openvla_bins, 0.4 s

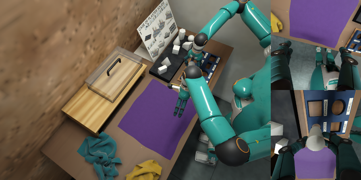R 372 -160 1223, 3 52 85, 85 44 -30, 34, tips 0 -27 145, 12 24 147, -12 22 146. L 229 58 915, 3 51 86, 35 -81 47, 126, tips 0 75 145, 12 -74 147, -12 -74 147. Base. Camera 1121, -4 -51 -86

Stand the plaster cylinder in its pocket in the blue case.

132 148 151 128 128 128 38 128 128 128 128 128 128 128 128 128 128 128 128 128 128 128 255 128 128 128 128 128 128 128 128 128 128 128 128
